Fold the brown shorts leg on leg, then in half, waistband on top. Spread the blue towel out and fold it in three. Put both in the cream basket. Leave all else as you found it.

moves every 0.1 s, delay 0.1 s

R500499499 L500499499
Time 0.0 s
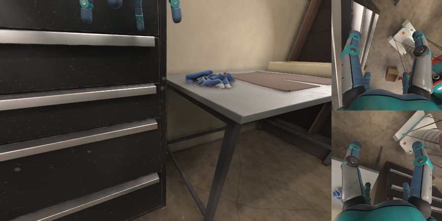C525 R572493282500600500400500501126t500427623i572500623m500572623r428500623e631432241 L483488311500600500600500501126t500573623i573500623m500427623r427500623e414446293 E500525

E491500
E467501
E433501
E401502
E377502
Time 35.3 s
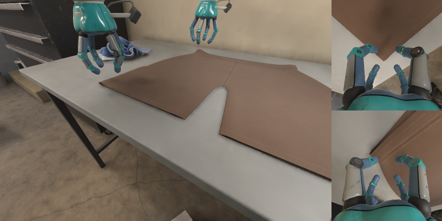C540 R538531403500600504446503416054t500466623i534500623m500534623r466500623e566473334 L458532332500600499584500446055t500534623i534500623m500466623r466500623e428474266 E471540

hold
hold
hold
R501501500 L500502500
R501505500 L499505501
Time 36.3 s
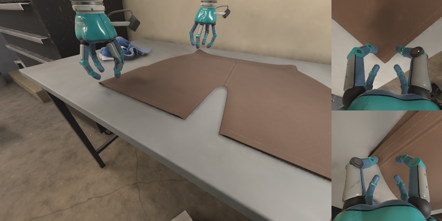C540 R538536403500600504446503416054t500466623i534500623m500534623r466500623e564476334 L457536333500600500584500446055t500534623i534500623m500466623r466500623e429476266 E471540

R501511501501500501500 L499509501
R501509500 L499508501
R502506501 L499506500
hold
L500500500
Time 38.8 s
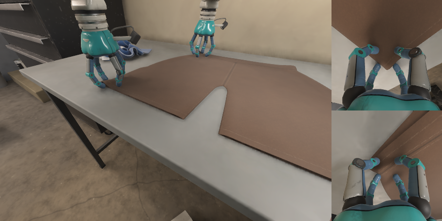C540 R539544404499600504446503416045t500471623i531500623m500530623r471500623e561481334 L456543334501600501584500446047t500530623i531500623m500470623r470500623e431480266 E471540

R502500500t500505500i495500500m500494500r506500500 L501502499t500495500i496500500m500504500r504500500
R501500499t500505500i495500500m500494500r506500500 L501502499t500495500i496500500m500504500r504500500
R501500499t500505500i495500500m500494500r506500500 L501502499t500495500i496500500m500504500r504500500
Rt500505500i495500500m500494500r506500500 L501502499t500495500i496500500m500505500r504500500
R501500499t500505500i495500500m500494500r506500500 L501502499t500495500i496500500m500505500r504500500
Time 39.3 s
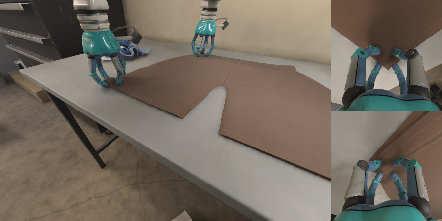C540 R540544404499600504446503416030t500479623i526500623m500522624r478500624e563481334 L457543334501600501584500446035t500524623i527500623m500475623r476500623e432480266 E471540

Rt500505500i494500500m500494500r506500500 Lt500495500i495500500m500505500r505500500
R501500499t500505500i494500500m500494499r507500499 L501502500t500495500m500505500r505500500
R501500499t500505500i494500500m500493499r507500499 L501502500t500495500i495500500m500505500r505500500
R502500500t500505500i494500499m500494499r507500499 L501502499t500495500i495500500m500505500r505500500
Rt500505500i493500500m500495500r506500500 L501502499t500495500i495500500m500506500r505500500
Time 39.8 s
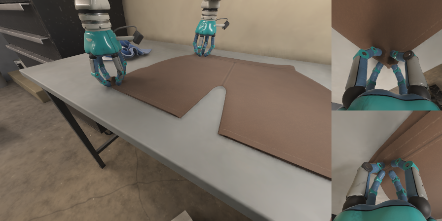C540 R540544403499600504446503416014t500486623i520500624m500514623r487500623e565481334 L458543334501600501584500446023t500518623i523500623m500481623r481500623e433480266 E471540

R501500499t500505500m500495500r505500500 L501502499t500495500i495500500m500506500r506500500
Rt500505500i494500500m500495500r506500500 L501503499t500494500i494500500m500506500r506500500
R501500499t500506500i493500500m500494500r506500500 L501503499t500494499m500506499r507500499
Rt500506499i493500499m500494499r508500501 L501503499t500499499i494500499m500507499r508500499
Rt500507499i492500499m500492501r509500500 Li493500499m500507499r508500498
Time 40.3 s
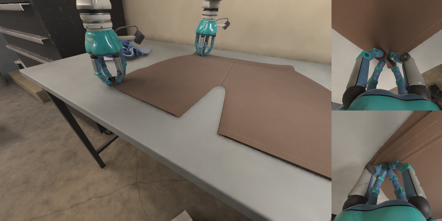C540 R541544403499600504446503416002t500493624i514500624m500508624r492500625e566480334 L459543334501600501584500446011t500512624i519500624m500488624r486500625e433480266 E471540

Rt500507499i492500499m500492501 Lm500507499r503500498
Ri493500499m500491499 Li496500499m500508498
Ri491500501 Lt500489495i486500493m500515491r517500491
Ri490500500 Lt500480489i474500483m500527480r529500481
Rt500511494i484500495m500487494r514500494 Lt500474482i466500474m500534469r537500470
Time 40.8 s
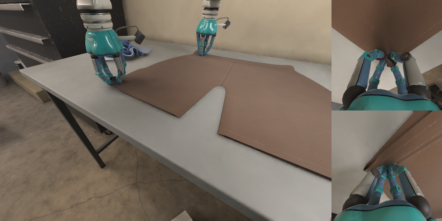C540 R541544403499600505446503416000t500494626i509500627m500506628r493500628e566480334 L459543334500600501584500446008t500514624i515500623m500492624r488500624e433480266 E471540

Rt500521487i475500480m500471483r531500483 Li469500475m500533470
Rt500530478i464500465m500458468r543500467 Li470500476
Rt500532475i462500460m500455462r546500461 Lr535500471
Ri463500463r545500462
hold
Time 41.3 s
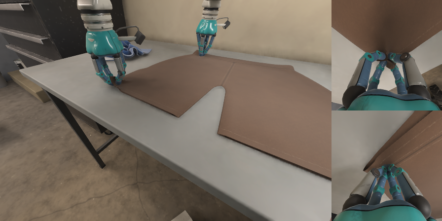C540 R541544403499600504446503416000t500496625i506500625m500505627r495500627e566480334 L459543334500600501584500446005t500511623i512500622m500493623r490500623e433480266 E471540

Rt500530476i463500465
R501501499t500529478i464500468m500458466r543500465
R501493499t500517486i477500481m500471480r531500478
R501485500t500494496i507500496m500494492r507500492
R499482501t500471499i527500498m500521497r481500496
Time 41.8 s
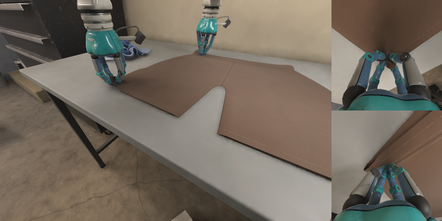C540 R541542403499600504446503416000t500496625i507500625m500505627r494500628e567480333 L459543333500600500584500446005t500511623i512500622m500493623r490500623e433480266 E471540

R498486501t500471500i525500499m500530498r471500497
R498492501t500479501i524500501m500527499r474500499
Rt500489499m500520499r480500499
R499499500
R499499501
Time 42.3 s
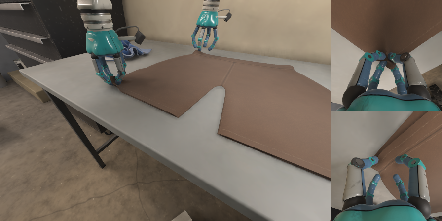C540 R540538403499600504446503416054t500466623i535500623m500533624r467500624e566477334 L459543333500600500584500446005t500511623i512500622m500493623r490500623e433480266 E471540

hold
R499498501
hold
R499499501
hold
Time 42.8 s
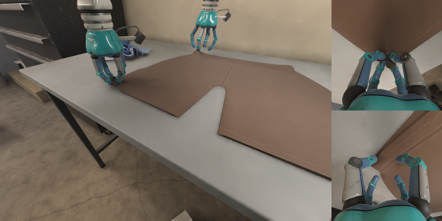C540 R540538404499600504446503416060t500464623i536500623m500537624r463500623e564477334 L459543333500600500584500446005t500511623i512500622m500493623r490500623e433480266 E471540

R499499501
hold
hold
R500499500
hold
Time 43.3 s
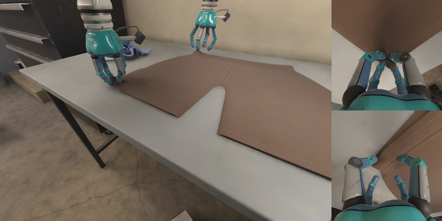C540 R539538404499600504446503416060t500464623i536500623m500537624r463500623e563477334 L459543333500600500584500446005t500511623i512500622m500493623r490500623e433480266 E471540

hold
hold
R501498499 L500502498 B501500500
R502498496 L501502496 B504500500
R504499493 L502502493 B507500500
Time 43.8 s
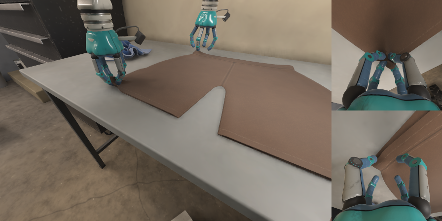C540 R539537404499600504446503416060t500464623i536500623m500537624r463500623e563477334 L459543333500600501584500446004t500511623i512500622m500493623r490500623e433480266 E471540

R505500491 L504502491 B509500500
R505499490 L504502489 B511500500
R506499490 L504502489 B512500499
R505499491 L503502490 B511500499
R505499492 L503502492 B508500499
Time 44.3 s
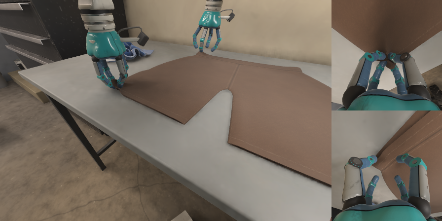C540 R542538399499600504446503416060t500464623i536500623m500537624r463500623e574477332 L462543328500600501584500445005t500511623i512500622m500494623r490500623e428480265 E471540

R503498495 B505500499
L500502498
hold
hold
R501500501499500500500 L500499500 B500500500
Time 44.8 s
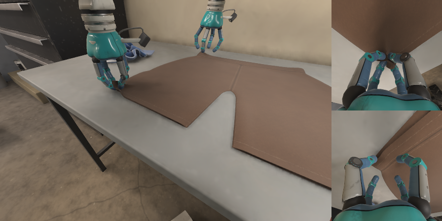C540 R543538398499600504446503416060t500464623i536500623m500537624r463500623e578476332 L463543327500600500584500446004t500511623i511500622m500493623r490500623e426480265 E471540

R501502503498500500500
R501503504498500499500
R502503504497500499500 L500500499
R502503505497500499500
R502504505497500499500
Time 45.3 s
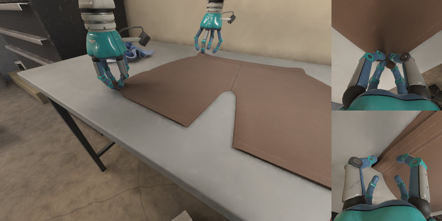C540 R544539400500600500446500416060t500464623i536500623m500537624r463500623e572477333 L463543327500600500584500446004t500511622i511500621m500494623r490500623e426480265 E471540

R502504504497500499500
R501502503
R501500501
R501499500500500500500
hold
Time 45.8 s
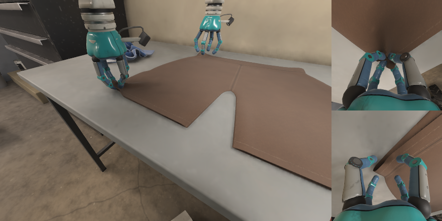C540 R545541401501600496446498416060t500464623i536500623m500537624r463500623e562479334 L463543327500600500584500446004t500511622i511500621m500494623r490500623e426480265 E471540

hold
hold
hold
hold
R501498500
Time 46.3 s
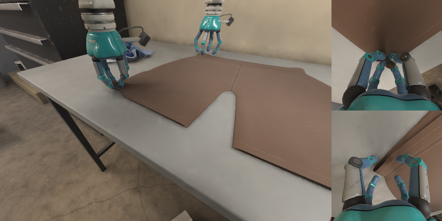C540 R544541401501600496446497416060t500464623i536500623m500537624r463500623e561479334 L463543327500600500584500446004t500511622i511500621m500494623r490500623e426480265 E471540

hold
hold
hold
R500500499
R500502499
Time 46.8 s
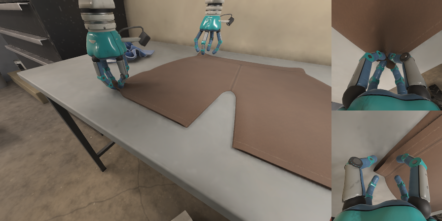C540 R545541402501600496446497416060t500464623i536500623m500537624r463500623e561479334 L463543327500600500584500446004t500511622i511500621m500494623r490500623e426480265 E471540

R500504500
R499505500
R499505500
R500505499
R500504499
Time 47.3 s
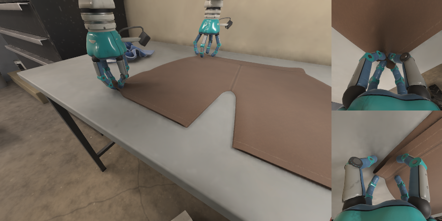C540 R544544402501600496446497416060t500464623i536500623m500537624r463500623e558480334 L463543327500600500584500446004t500511622i511500621m500494623r490500623e426480265 E471540

R500503499
Ri501500500
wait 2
Rt500505500i496500500m500495500r505500500
R500501498
Rt500505500m500495500r505500500
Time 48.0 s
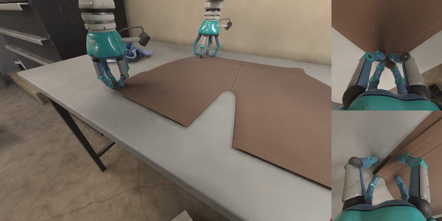C540 R544545402501600496446497416058t500465623i536500623m500536623r464500623e557481333 L463543327500600501584500446004t500511622i511500621m500494623r490500623e426480265 E471540

R501501498t500505500i496500501m500494500r505500500
R501501498t500505500i496500501r505500500
R502501498t500505500i496500500m500494500r505500500
Rt500505500i495500500m500494500r506500500
R501502498t500505500i495500500m500494499r506500500
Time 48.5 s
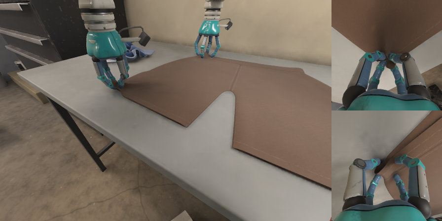C540 R544545401501600496446497416045t500473623i532500623m500531624r471500623e561481334 L463543327500600501584500446004t500511622i511500621m500494623r490500623e426480265 E471540

Rt500505500i495500500m500493499r506500499
R501502498t500505500i495500500m500493499r506500499
R501502498t500505500i495500500r506500499
Rt500505500i495500500m500494500r505500500
R502501498t500505500i495500500m500494499r505500500
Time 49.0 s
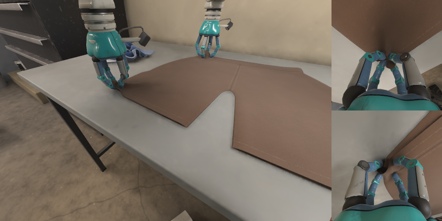C540 R544545400501600496446497416033t500480623i528500623m500526624r478500623e564481334 L463543327500600501584500446004t500511622i511500621m500494623r490500623e426480265 E471540

Rt500505500i495500500m500493499r505500500
R502502498t500505500i495500500m500493499r506500500
Rt500505500i495500500r506500500
R501502498t500505500i495500500m500494500r506500500
Rt500505500i494500500m500494500r507500499
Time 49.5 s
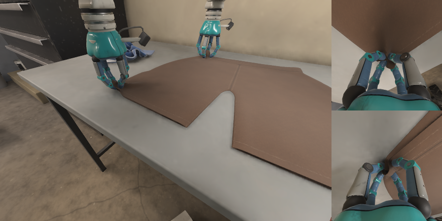C540 R545545399501600496446497416021t500488623i524500623m500522624r483500624e566481334 L463543327500600501584500446004t500511622i511500621m500494623r490500623e426480265 E471540

R501502498t500505500m500493499r507500499
R501502498t500506500i494500500m500498499r507500499
Rt500506499i493500499r507500499
Rt500507499i498500499r508500499
Rt500503498r509500498
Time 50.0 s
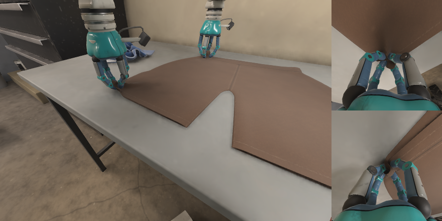C540 R545545399501600496446497416014t500493625i520500624m500520624r488500625e568480333 L463543327500600501584500446004t500511622i511500621m500494623r490500623e426480265 E471540

Rt500508496i491500497m500491497r511500495
Rt500518489i477500489m500477489r524500484
Rt500526481i466500478m500467478r534500471
Rt500528478i465500474m500466474r537500466
Rt500525480i468500476m500469477r537500468
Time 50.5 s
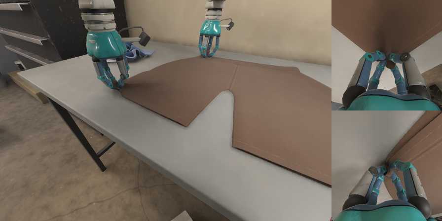C540 R545545399501600496446497416005t500496623i515500622m500514622r491500625e568480333 L463543327500600501584500446004t500511622i511500621m500494623r490500623e426480265 E471540

hold
hold
hold
hold
hold
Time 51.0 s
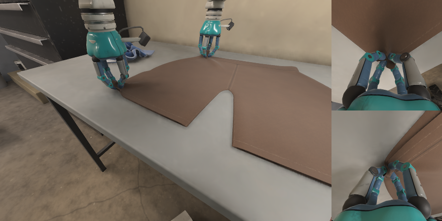C540 R545545399501600496446497416003t500497623i514500622m500514621r491500624e568480333 L463543327500600501584500446004t500511622i511500621m500494623r490500623e426480265 E471540

hold
hold
hold
hold
hold
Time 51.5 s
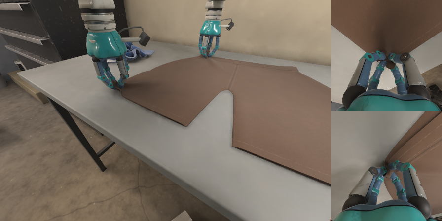C540 R545545399501600496446497416003t500497623i514500622m500514621r491500624e568480333 L463543327500600501584500446004t500511622i511500621m500494623r490500623e426480265 E471540

hold
hold
hold
hold
hold
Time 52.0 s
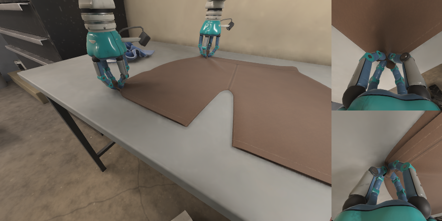C540 R545545399501600496446497416003t500497623i514500622m500514621r491500624e568480333 L463543327500600501584500446004t500511622i511500621m500494623r490500623e426480265 E471540

hold
hold
hold
hold
hold
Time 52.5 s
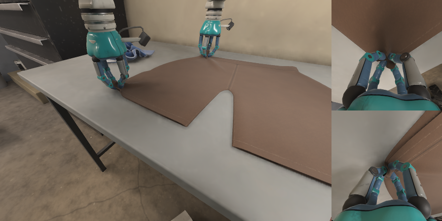C540 R545545399501600496446497416003t500497623i514500622m500514621r491500624e568480333 L463543327500600501584500446004t500511622i511500621m500494623r490500623e426480265 E471540

hold
hold
hold
hold
hold
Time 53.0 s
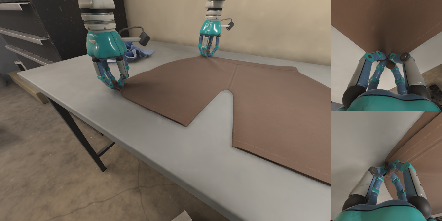C540 R545545399501600496446497416003t500497623i514500622m500514621r491500624e568480333 L463543327500600501584500446004t500511622i511500621m500494623r490500623e426480265 E471540

hold
hold
hold
hold
hold
